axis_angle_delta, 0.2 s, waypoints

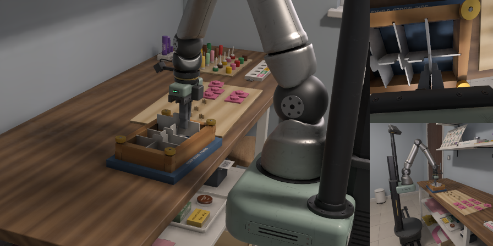R 375 -171 80, 0 0 -100, -9 -100 0, 2. Base. Camera -169 1185 639, 35 -87 -36, -92 -38 4

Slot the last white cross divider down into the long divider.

position: 0.0 0.0 -0.6; gripper: 0.0
base: 0.0 0.0 0.0
